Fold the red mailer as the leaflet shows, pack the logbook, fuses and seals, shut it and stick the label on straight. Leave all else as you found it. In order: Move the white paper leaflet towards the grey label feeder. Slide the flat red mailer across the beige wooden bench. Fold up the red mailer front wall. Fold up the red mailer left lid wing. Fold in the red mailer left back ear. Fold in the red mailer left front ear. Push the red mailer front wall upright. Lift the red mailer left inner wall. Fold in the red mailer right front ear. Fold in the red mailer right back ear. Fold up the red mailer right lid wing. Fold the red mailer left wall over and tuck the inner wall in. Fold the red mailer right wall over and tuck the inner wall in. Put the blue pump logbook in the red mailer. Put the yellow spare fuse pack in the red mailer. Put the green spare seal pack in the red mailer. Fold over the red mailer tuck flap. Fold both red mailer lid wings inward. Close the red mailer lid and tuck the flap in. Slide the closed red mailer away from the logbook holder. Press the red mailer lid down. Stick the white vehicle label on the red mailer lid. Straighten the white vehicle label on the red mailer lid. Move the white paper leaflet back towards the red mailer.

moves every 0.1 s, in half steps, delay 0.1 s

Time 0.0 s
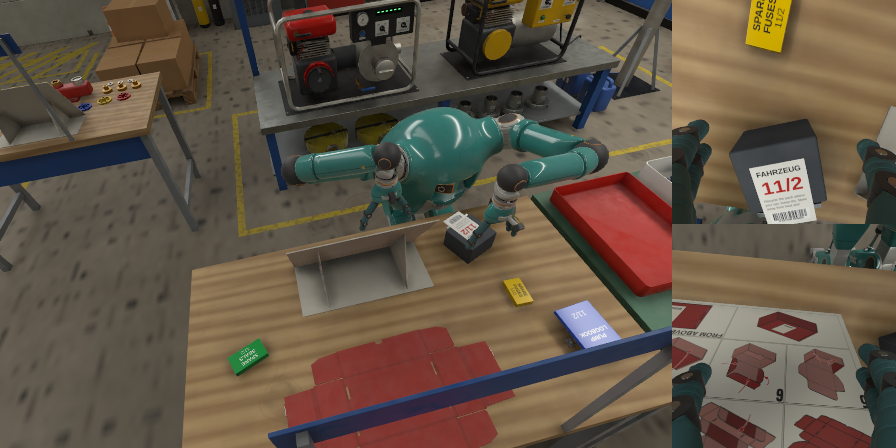C547 R521709443500600501594500535126t500425646i512574647m488574647e457677468 L600722430500600501406500465126t500575645i512426647m488426647e666676461

hold
R500494500 L500494500
R499482502e503502486 L500482500e498494499
R499466502498500499500e503494480 L500464500498500499500e496484499
R500452500e504476482 L500452500e495470502
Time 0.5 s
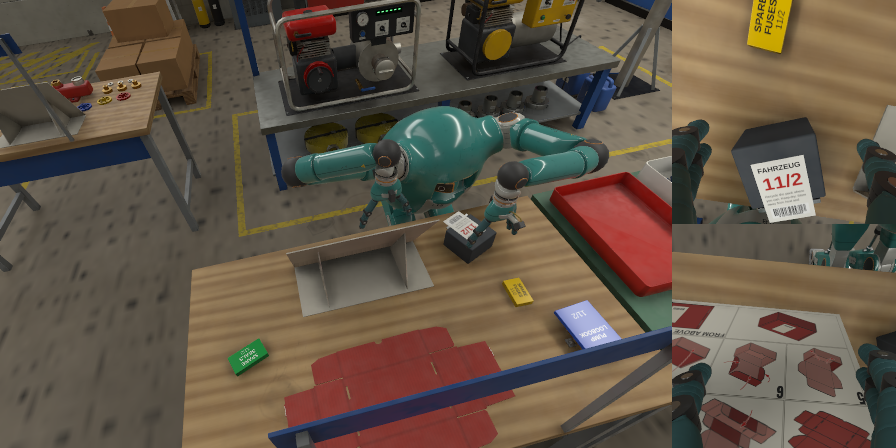C547 R521706443500600501594500534126t500425646i512574647m488574647e457677467 L600719430500600501406500465126t500575645i512426647m488426647e666676461

R500442500e507462488 L499444502e494460504
R500446500499500502500e505458493 L499446502e493460506
R499456502e503460499 L500454500e495462507
R499462502e499464502 L500462500e495464507
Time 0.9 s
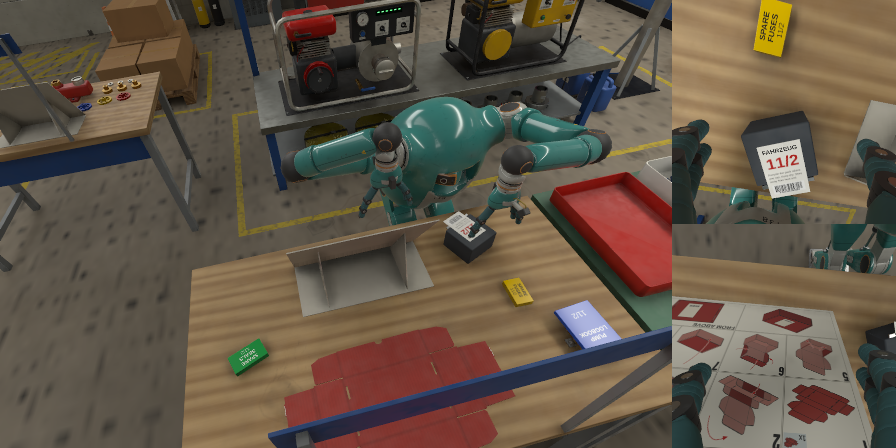C547 R521695443500600500594500535126t500425646i512574647m488574647e458670464 L600707430500600500406500465126t500575645i512426647m488426647e665668462

R500462500e499462502 L500464500e495466507
R500462500e499458504 L500464500e495464507
R500460500e497452508 L500462500e497462509
R501468498e496450511 L500472500e497464509
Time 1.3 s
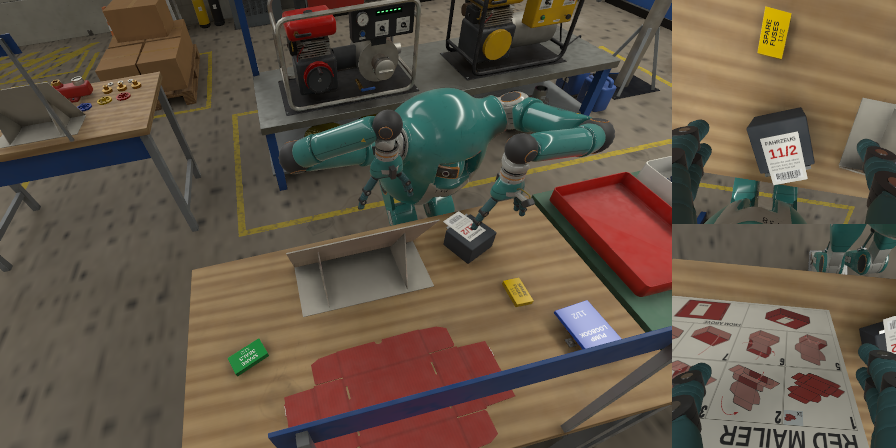C547 R521686443500600500594500535126t500425646i512574647m488574647e458662464 L600699430500600500406500465126t500575645i512426647m488426647e664660463

R500484496e497466509 L501488498502500501500e497480508
R499500497501502503500e499488502 L501504498e499500502
hold
R500500500500500500500
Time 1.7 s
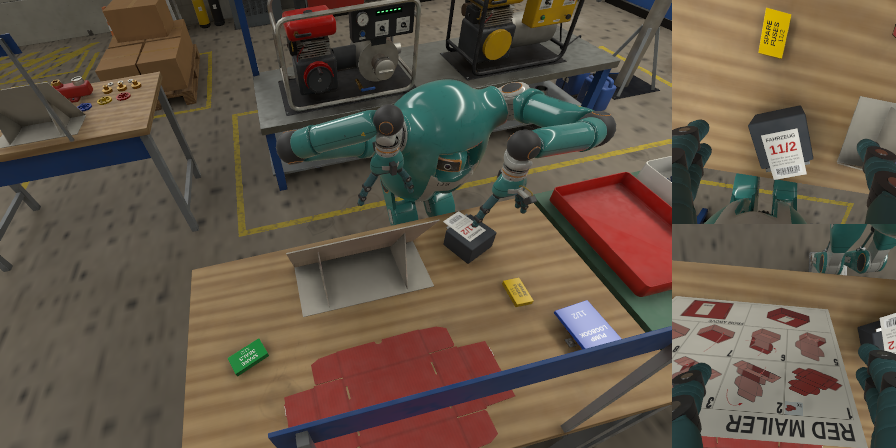C547 R521684443499600501594501534126t500425646i512574647m488574647e458655466 L600698430500600501406500465126t500575645i512426647m488426647e663656465

hold
hold
R500498500 L495484490492526510500t500492500i500508500m500509500e512482509
L489472477485552518500t500488500i500512500m500512500e519484511
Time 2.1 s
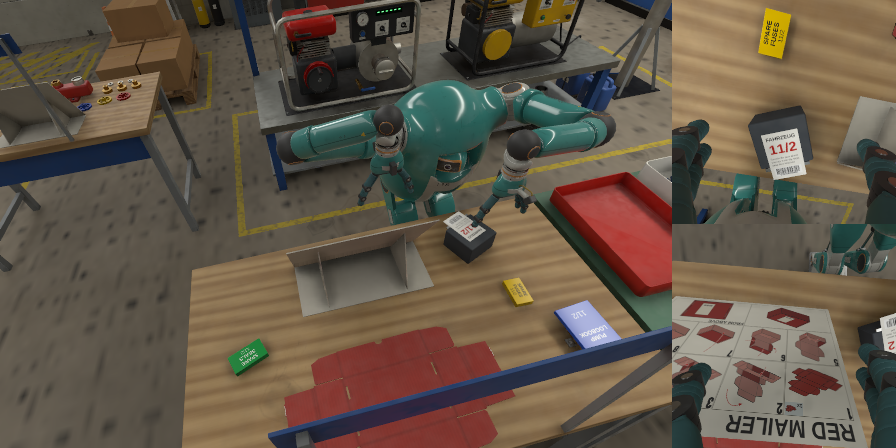C547 R521684443500600501594500535126t500425646i512574647m488574647e458655466 L600697430499600501406499467126t500575646i512426647m488426647e663656465

L489466472482560521500t500489500i500511500m500511500e522494510
L489468472481562523500t500492500i500511500m500511500e521508506
L489468472481562523500t500493500i500511500m500511500e518516502
L487468472481562523500t500494500i500511500m500511500
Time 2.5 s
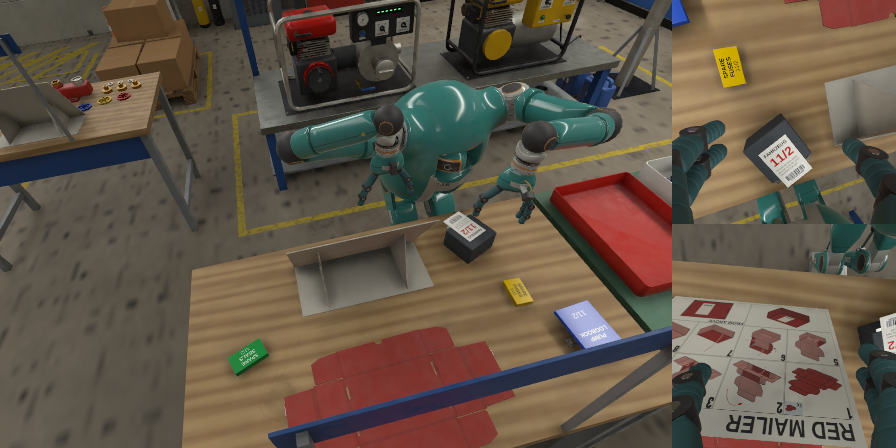C547 R521684443500600501594500535126t500425646i512574647m488574647e458655466 L597690424481598491402482513102t500561646i512442647m488442647e668654467

L487468472481562523500t500494500i500511500m500511500
L487468472481562523500t500493500i500511500m500511500
L487468472482562521500t500493500i500511500m500511500
L487468472482564521500t500492500i500511500m500511500
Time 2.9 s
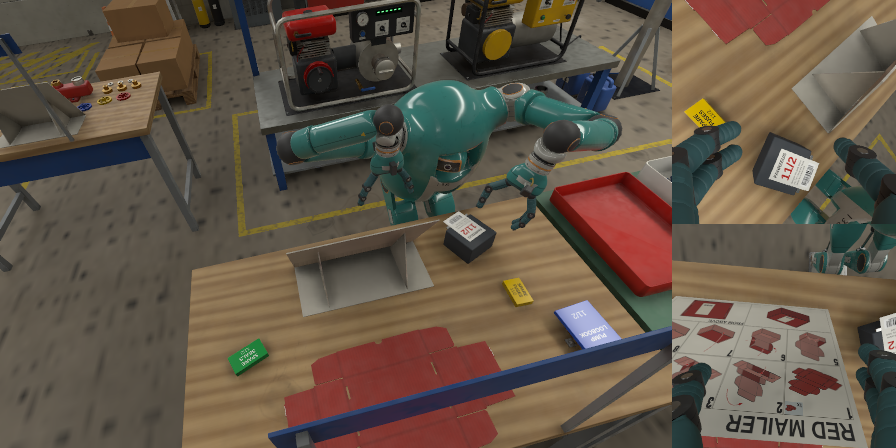C547 R521684443500600501594500535126t500425646i512574647m488574647e458655466 L594683418460591492423472557080t500553646i512456647m488456647e669659466

L488470470481564523500t500491500i500512500m500511500
L488470470481562523500t500491500i500505500m500505500
L488470470481562523500t500491500i500505500m500505500
L486472474482558521500t500490500
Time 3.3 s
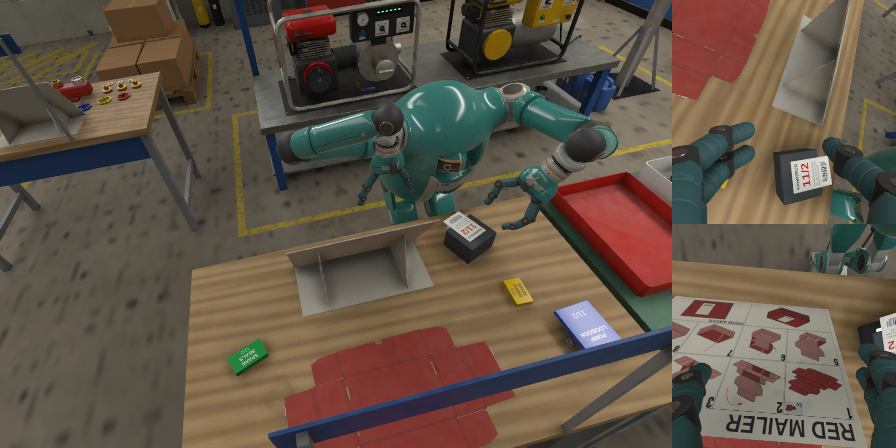C547 R521684443500600501594500535126t500425646i512574647m488574647e458655466 L591676411444583503462472588059t500542646i512466647m488466647e664662464

L489484483489536513500t500498499i500504499m500504499
L496494494494512504500t500491498i500510498m500509498
Lt500498500i500501500m500501500
Lt500491499i500504500m500504500
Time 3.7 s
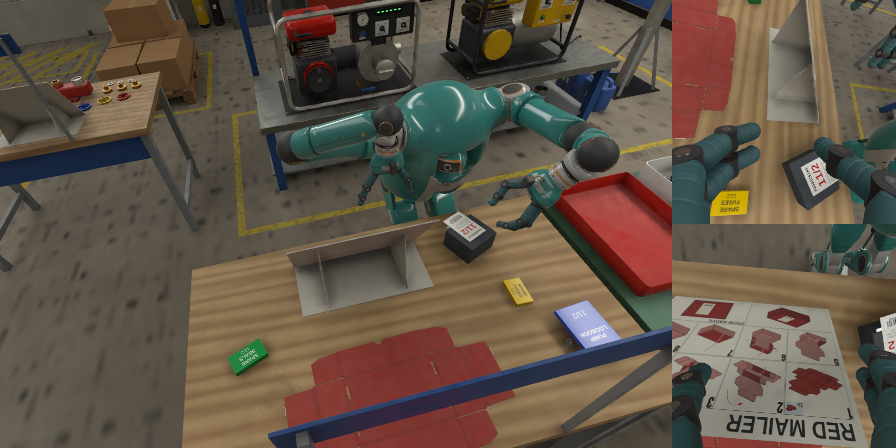C547 R521684443500600501594500535126t500425646i512574647m488574647e458655466 L589673409439578510485476596044t500534645i512473646m488473646e656661462

Lt500499501i500496501m500496501
B499498500
B498495500
Lt500501500i500498500 B497491501
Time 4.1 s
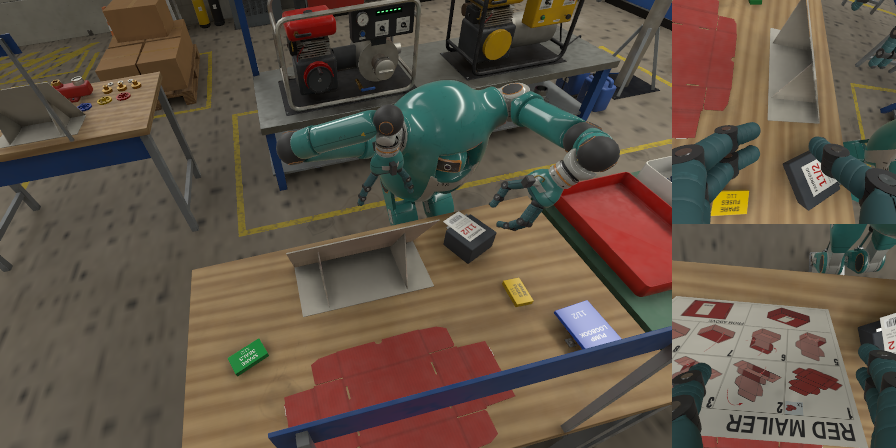C547 R520683443499600501594500535126t500425646i512574647m488574647e457655466 L588673409438578510485476596045t500531646i512470647m488470647e655661462

B496487502
B494483502
B493480502
B492477502
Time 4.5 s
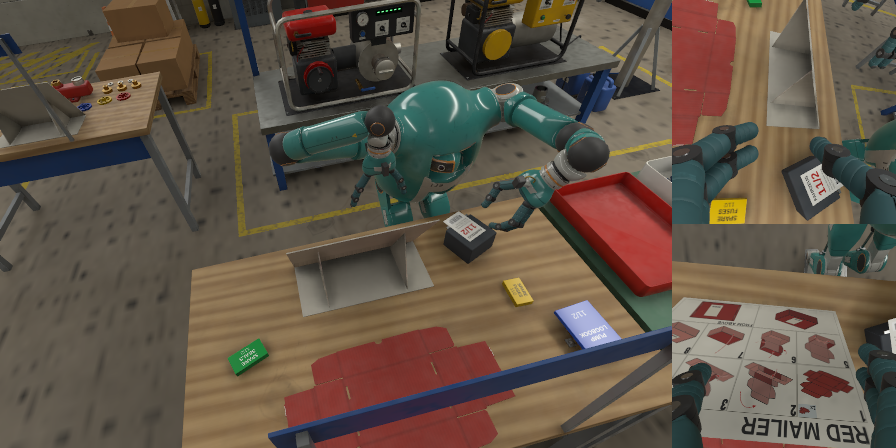C547 R515683442499600501594500535126t500425646i512574647m488574647e452655465 L583673409438578509484476596046t500532646i512469647m488469647e651661462

B491474502
B490471502
B490468503
B489466504
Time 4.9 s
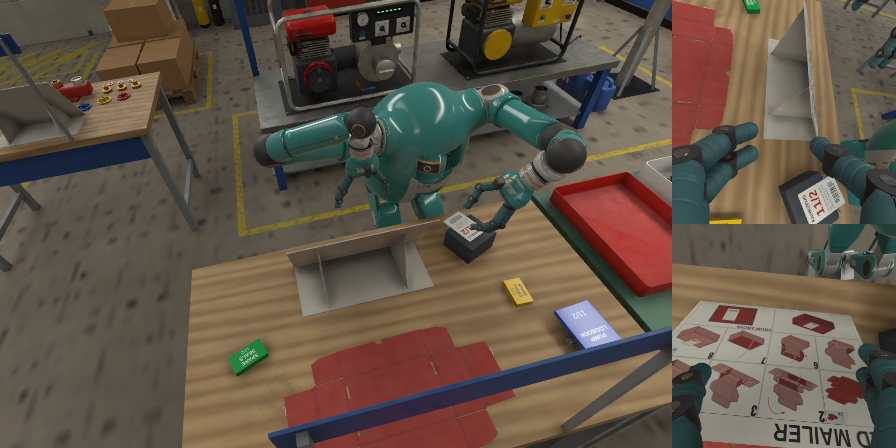C547 R503683442499600501593500536126t500425646i512574647m488574647e441655464 L571673408438578509483476596046t500532646i512469647m488469647e640661462

B488465504
B487463503
B487462503
B487461504
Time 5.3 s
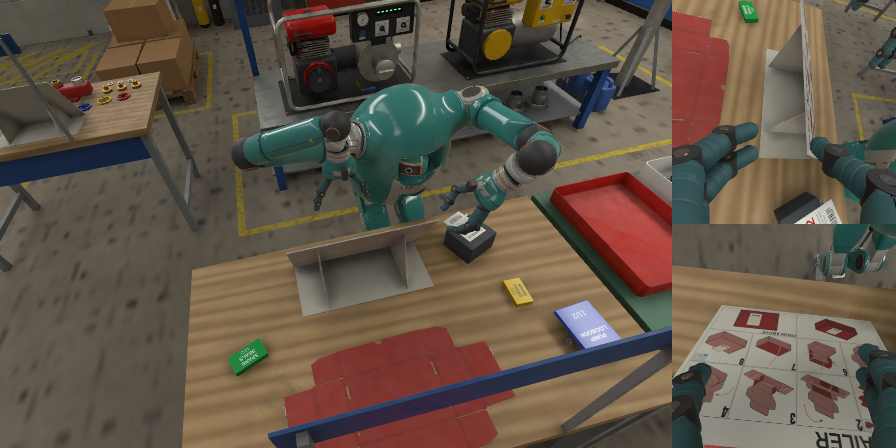C547 R488683440499600501593500537126t500425646i512574647m488574647e426655462 L556673408438578508482476596046t500532646i512469647m488469647e625661462

B487461504
B487461504
B487461503
B487462503
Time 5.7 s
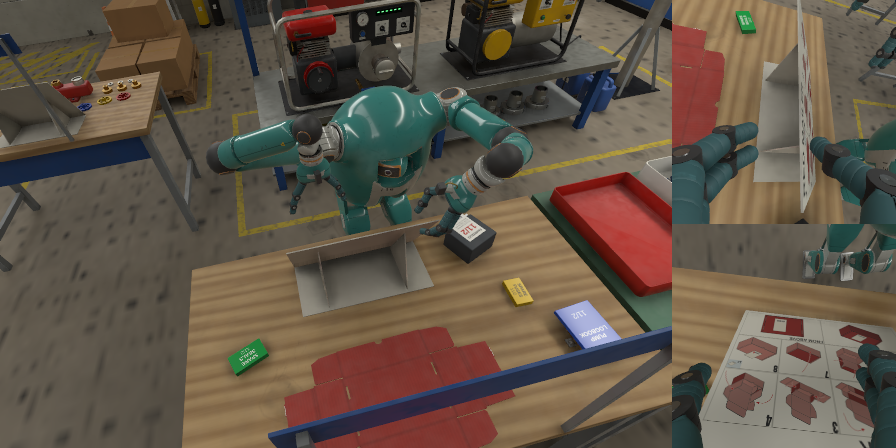C547 R471683439500600501593500538126t500425646i512574647m488574647e409655460 L540673407438578507481476595046t500532646i512469647m488469647e608661462

B487463504
B488465504
B489467503
B490469503
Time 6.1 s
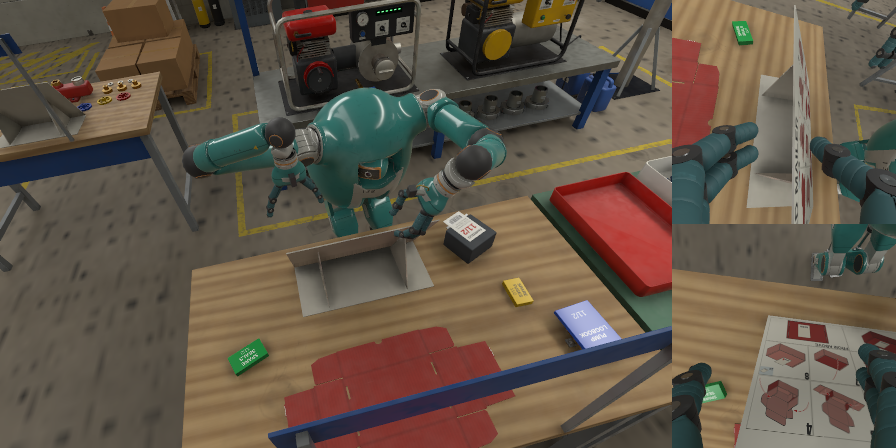C547 R455683437500600501592500539126t500425646i512574647m488574647e393655458 L524673406438578507480476595046t500532646i512469647m488469647e592661462

B490471503
B491474502
B492478502
B494481502
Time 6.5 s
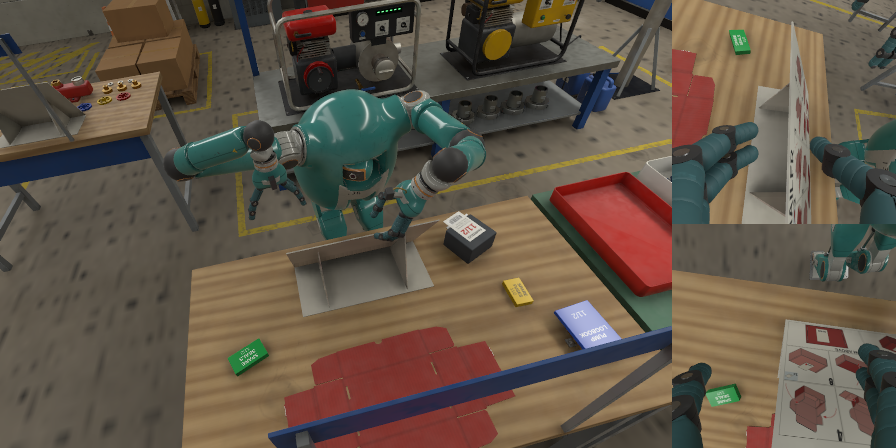C547 R443684436500600501592500539126t500425646i512574647m488574647e380655456 L513673405438578506480476595046t500532646i512469647m488469647e579661462

B495484502
B496488501
B497492500
B498495500
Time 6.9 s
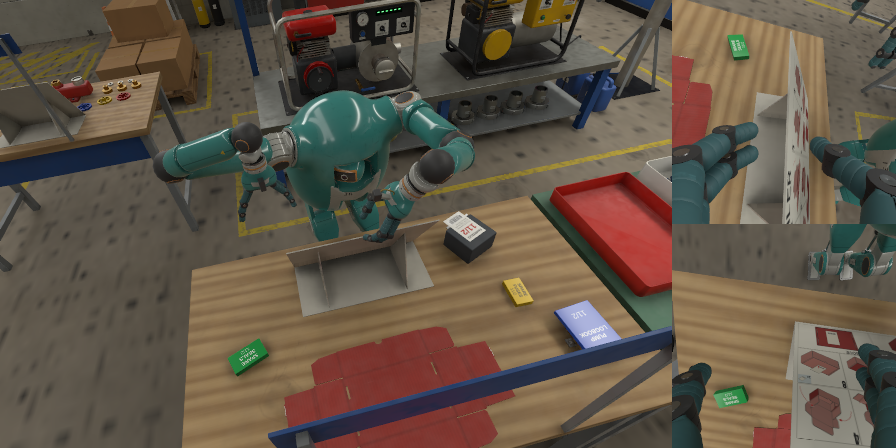C547 R437684435500600501592500540126t500425646i512574647m488574647e373655455 L507673405438578506479476595046t500532646i512469647m488469647e572661462

hold
hold
hold
L500546511500502500500t500492500i500508500m500508500
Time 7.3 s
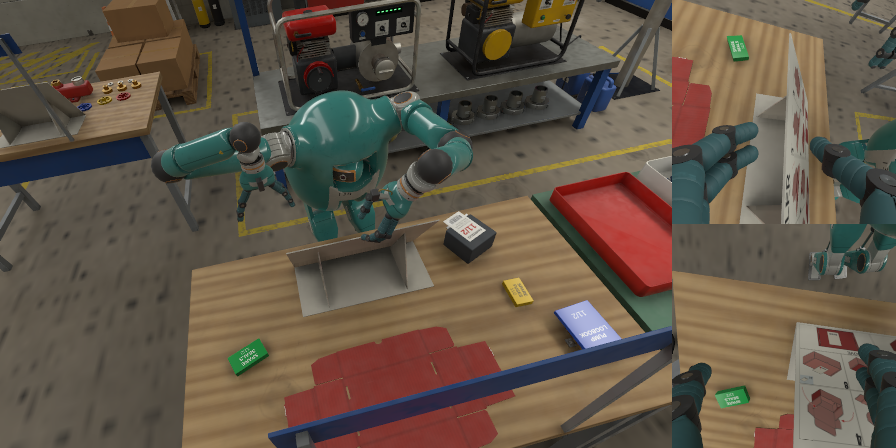C547 R436683435500600501592500540126t500425646i512574647m488574647e372655455 L506673405438578506479476595046t500532646i512469647m488469647e570661462

L499586521t500497499i500502499m500502499
L499586525t500489497i500508498m500508498
L497558525t500495500i500505500m500505500
L495546526i500503501m500504501
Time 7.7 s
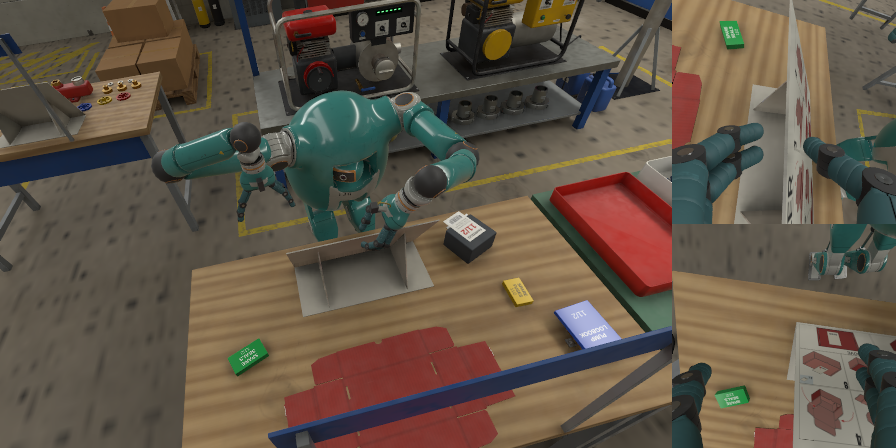C547 R437683435500600501592500540126t500425646i512574647m488574647e372655454 L506688409438578507480476595031t500524644i512475646m488475646e577671463

L494540523t500498501i500503501m500503501
L497524514i500502500m500502500
Lt500489496i500509497m500509497
Lt500499500i500503500m500502500
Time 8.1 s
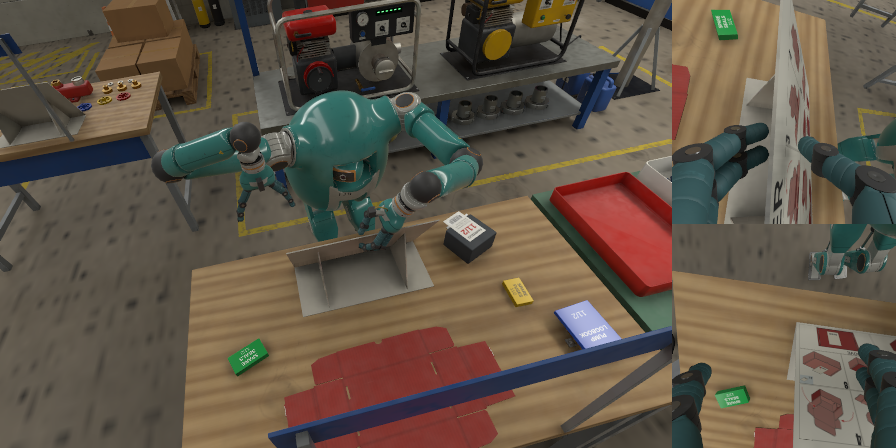C547 R436683435500600501592500540126t500425646i512574647m488574647e372655455 L505695413438578507480476595025t500521645i512479646m488479647e582678464

Lt500496499i500504499m500504499
Lt500501502i500501501m500501501
Lt500498502i500503501m500503501
Lt500498501m500503501
Lt500496500i500504500m500504500
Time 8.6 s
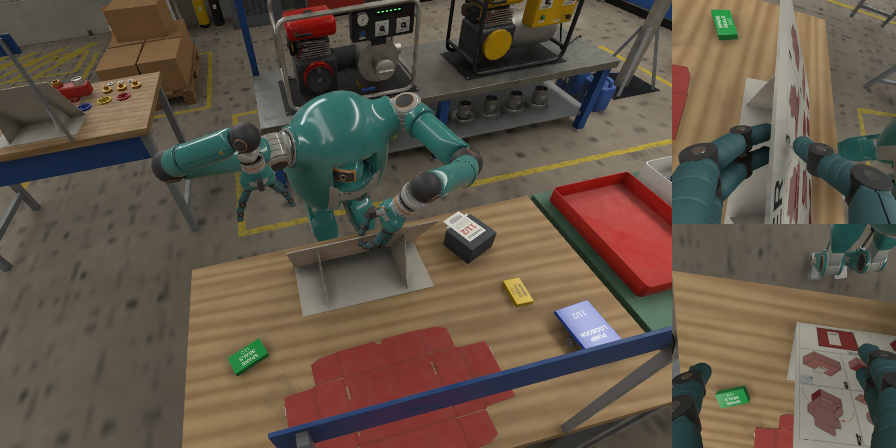C547 R436683435500600501592500540126t500425646i512574647m488574647e372655455 L505695413438578507480476595016t500517645i512484646m488484646e582678464

Lt500495500i500505500m500505500
Lt500495500i500505500m500505500
Lt500495500i500505500m500505500
Lt500495500i500505500m500505500
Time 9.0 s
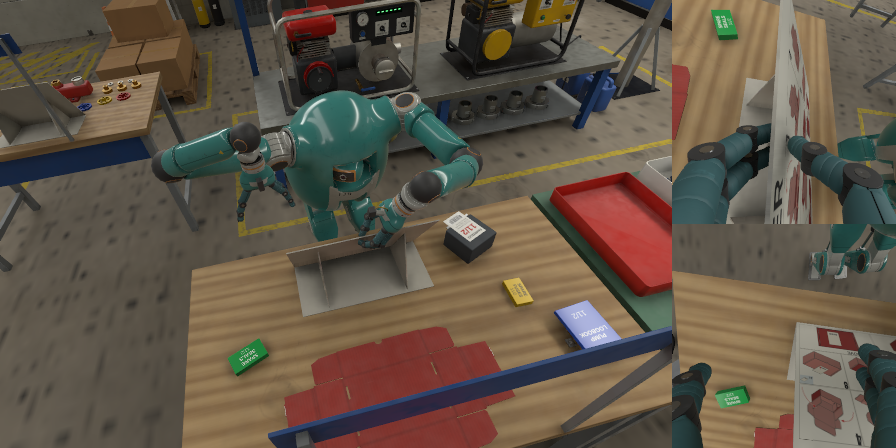C547 R436683435500600501592500540126t500425646i512574647m488574647e372655455 L505695413438578507480476595006t500511645i512489647m488489647e582678464

Lt500500499i500501500m500505500
Lt500495498i500504498m500503499
Lt500488494i500510495m500507496
Lt500480490i500516492m500512493
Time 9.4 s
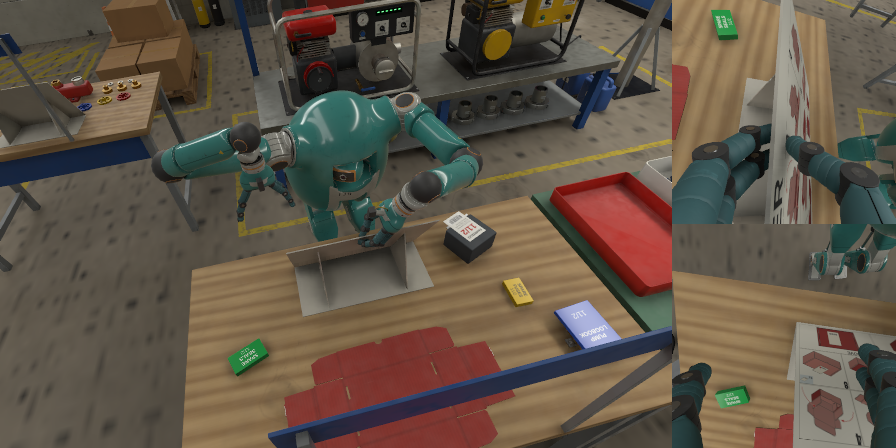C547 R436683435500600501592500540126t500425646i512574647m488574647e372655455 L505695413438578507480476595000t500509645i512490647m488494647e582678464

Lt500480489i500517492m500513493
Lm500513493
hold
L500500500
hold
L500500500500502500500
hold
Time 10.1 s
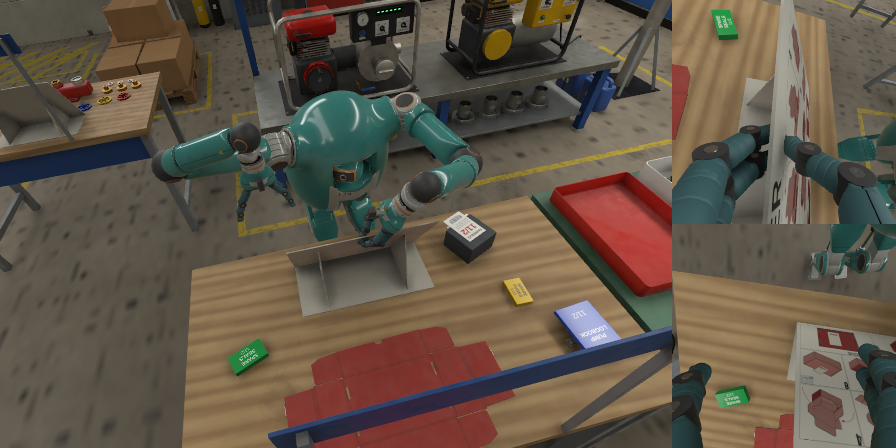C547 R436683435500600501592500540126t500425646i512574647m488574647e372655454 L505695413438578507480476595000t500507644i512491646m488494646e582678464

hold
L496488522
L490478543
L489474552
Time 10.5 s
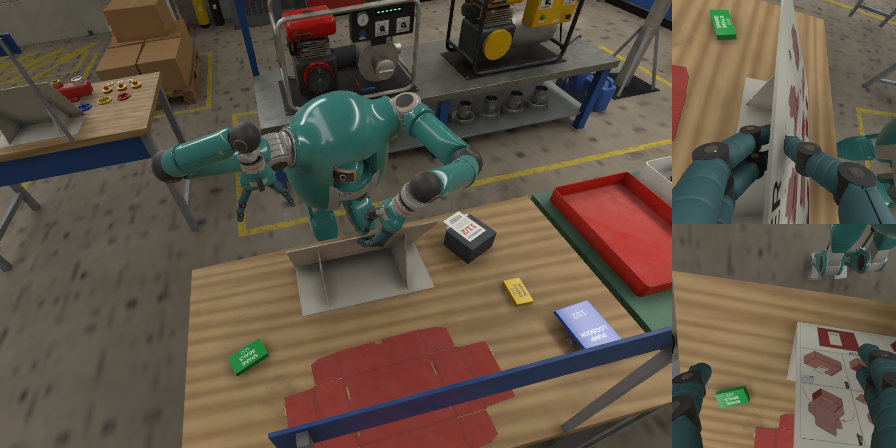C547 R436684435500600501592500540126t500425646i512574647m488574647e372655454 L504693416438578507481476595000t500507644i512491646m488494646e583677465

L489472552
L490470550
L492464546
L498450533502498501500
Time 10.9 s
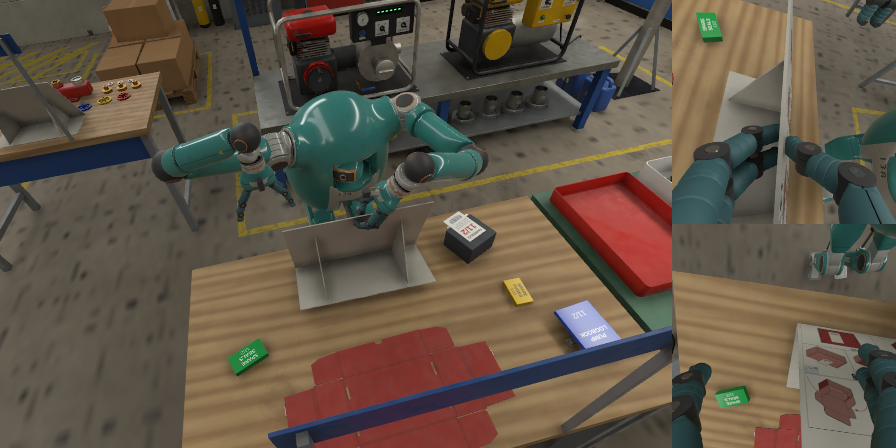C547 R436683435500600501592500540126t500425646i512574647m488574647e372655455 L502688426439579507480476595000t500507645i512492646m488493646e586676467

L509438522502496501500
L535440515500490500500
L563450508500482500500
L581458506502476501500
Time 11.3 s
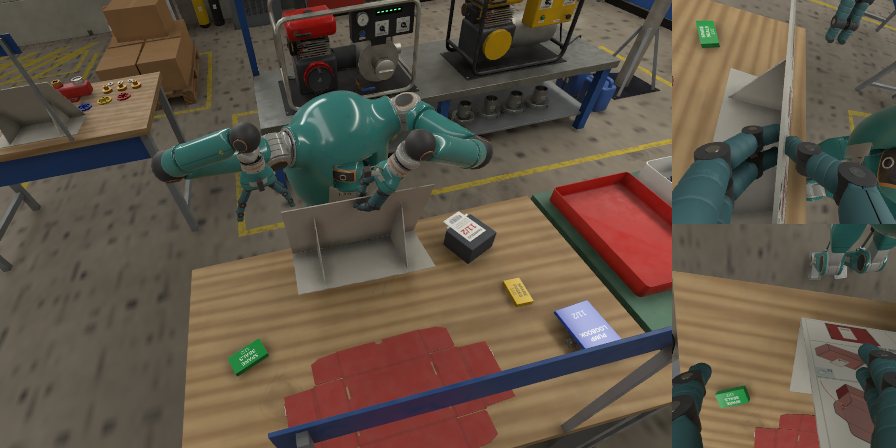C547 R436683435500600501592500540126t500425646i512574647m488574647e372655455 L505677431438579505477476594000t500507645i512493646m488493646e589670469

L587462507500474500500m500516492
L588464505500474500500
L587464507500474500500
L588468509500474500500
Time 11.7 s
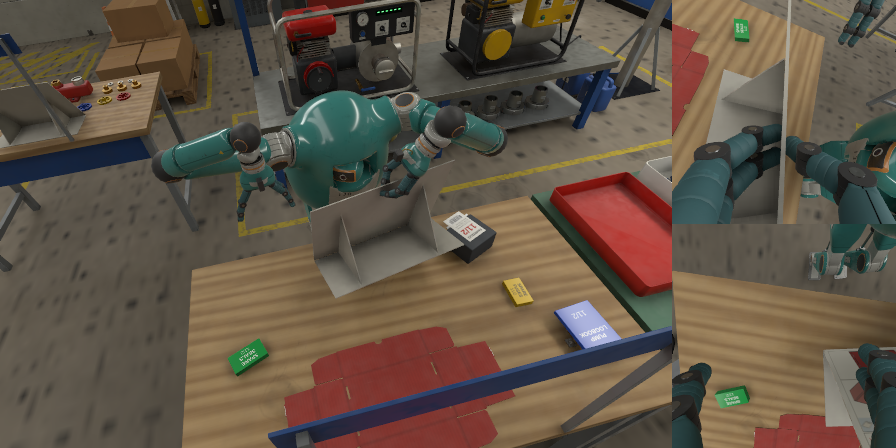C547 R436683435500600501592500540126t500425646i512574647m488574647e372655455 L523668432438578493460476588000t500507645i512493646m488493646e601667478

L588472511500472500500
L589478518502470501500
L589486524502468501500e553492575
L590492529500468500500
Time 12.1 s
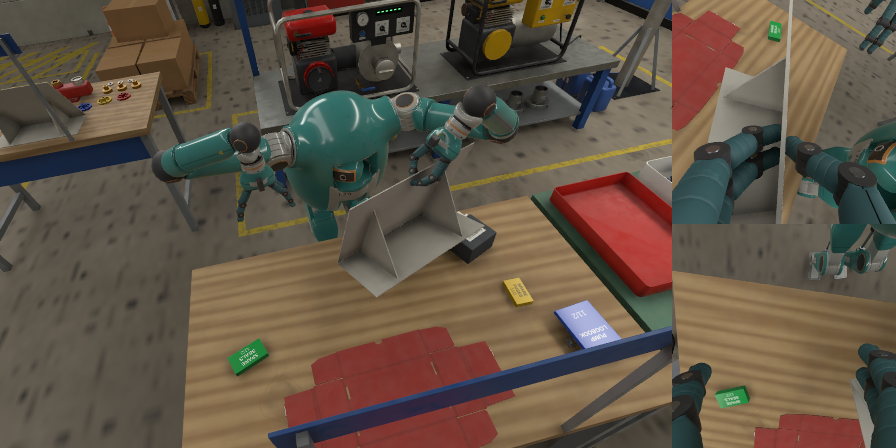C547 R436684435500600501592500540126t500425646i512574647m488574647e372655454 L544662435441578479440475576000t500507645i512493646m488493646e615664494

L589494531500468500500
L589494531500466500500
L589494531501466498500
L586494532501466498500
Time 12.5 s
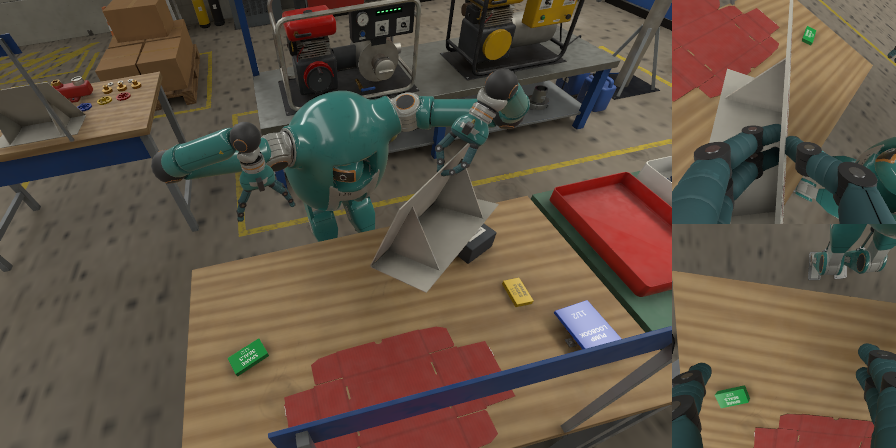C547 R436683435500600501592500540126t500425646i512574647m488574647e372655454 L561661440447578466425476561000t500507645i512493646m488493646e622664508

L586496532500468500500
L586496532500468500500
L588496533502468501500e509482591
L586498534502468501500
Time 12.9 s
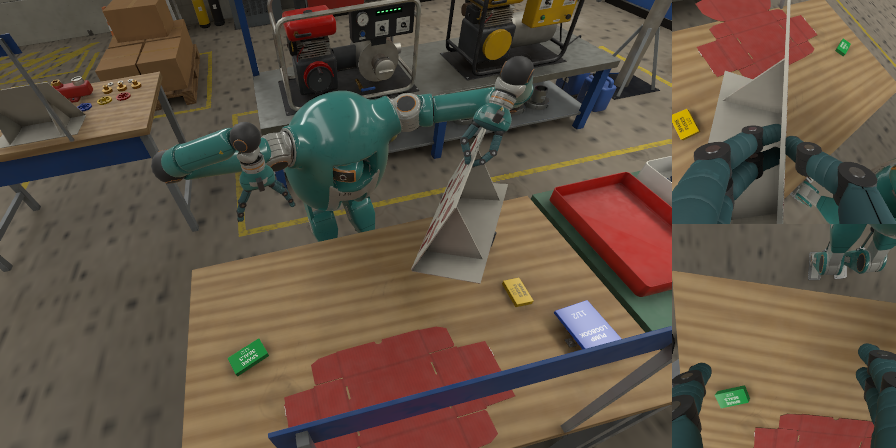C547 R436683435500600501592500540126t500425646i512574647m488574647e372655454 L580660447458578454412476541000t500507645i512493646m488493646e627663526

L587500536500468500500
L585500536500470500500
L587500536501470498500
L585500536501470498500
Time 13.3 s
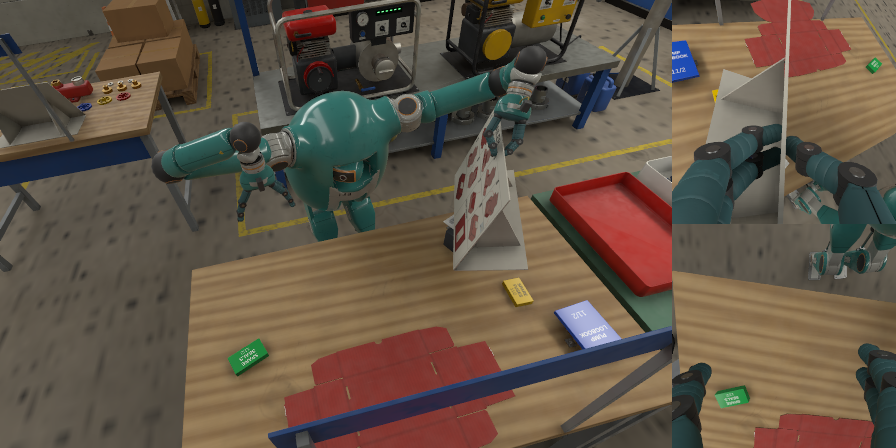C547 R436683435500600501592500540126t500425646i512574647m488574647e372655454 L599660454469578446405475519000t500507645i512493646m488493646e626657546

L584502538500470500500
L584502538500468500500
L582506537500470500500
L574524530500474500500
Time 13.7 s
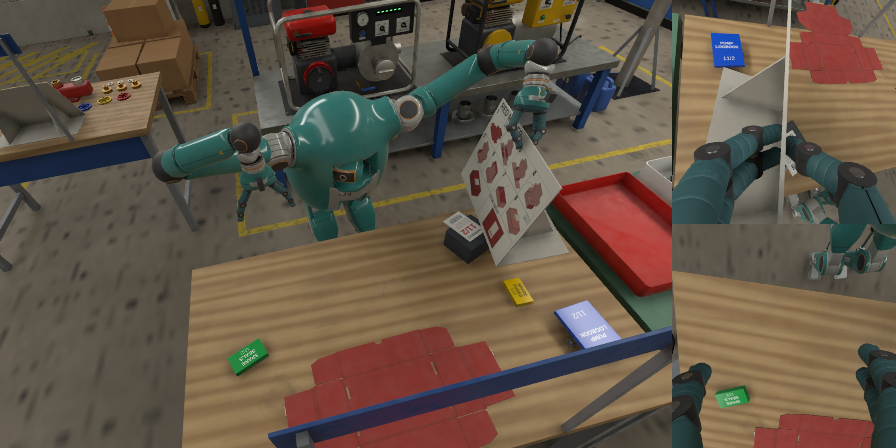C547 R436683435500600501592500540126t500425646i512574647m488574647e372655454 L618661462482579441403476496000t500507645i512493646m488493646e618646564

L563546525500480500500
L542568518500486500500
L524578511
L509552503
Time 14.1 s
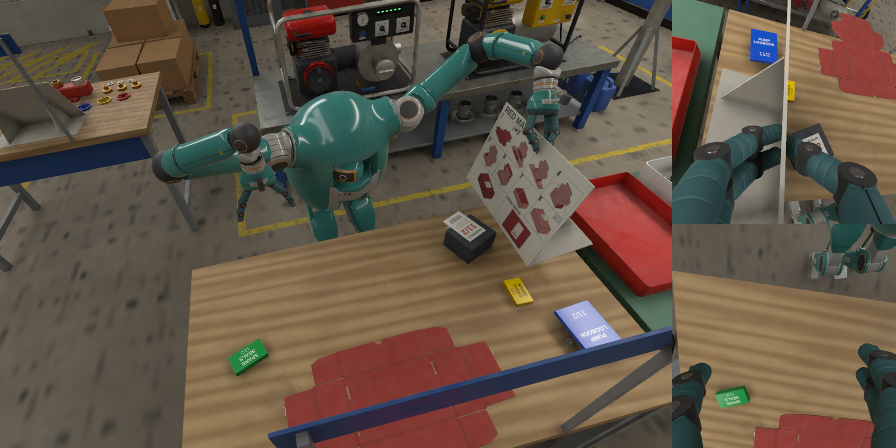C547 R436683435500600501592500540126t500425646i512574647m488574647e372655454 L632670467492578438405475482000t500507645i512493646m488493646e612640572

L502518501501498498500
hold
L497498501500500500500
hold
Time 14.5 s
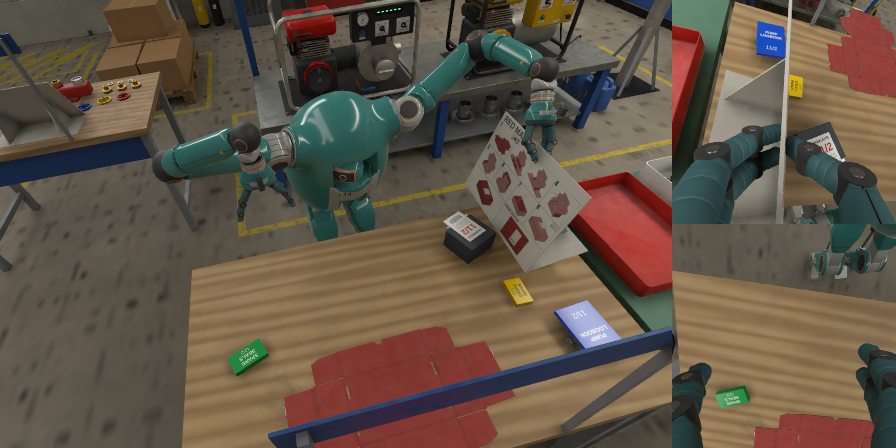C547 R436683435500600501592500540126t500425646i512574647m488574647e372655454 L633677468493579439405476480000t500507645i512493646m488493646e611639573

hold
L500516500
L500534500
L500542500
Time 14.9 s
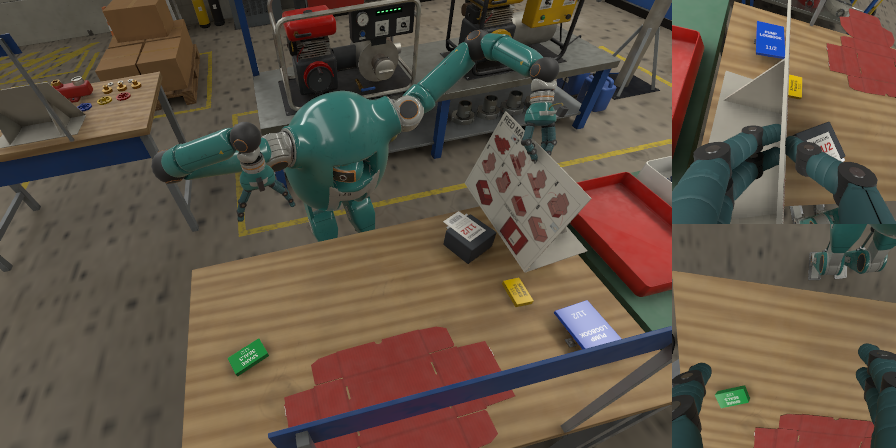C547 R436683435500600501592500540126t500425646i512574647m488574647e372655454 L633680468493579439405476480000t500507645i512493646m488493646e610640573

L504538501
L514532503
L526524505
L535518509
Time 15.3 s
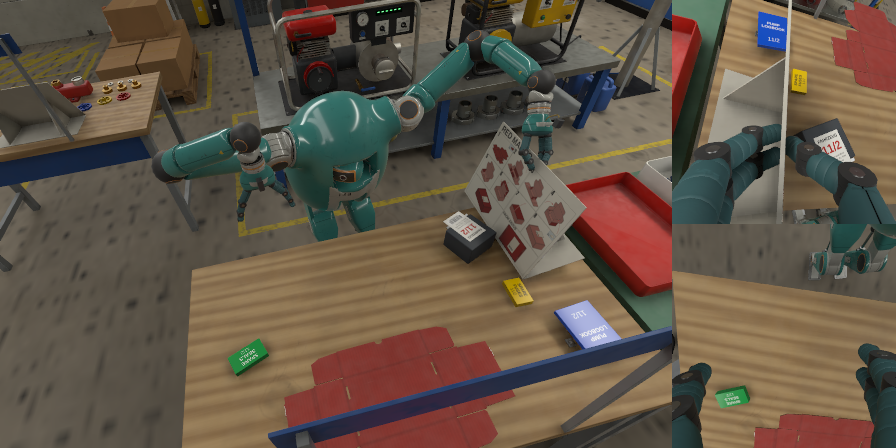C547 R436683435500600501592500540126t500425646i512574647m488574647e372655454 L634687468493579439405476480000t500507645i512493646m488493646e611640573

L541514509
L540516508
L534516506
L530516507
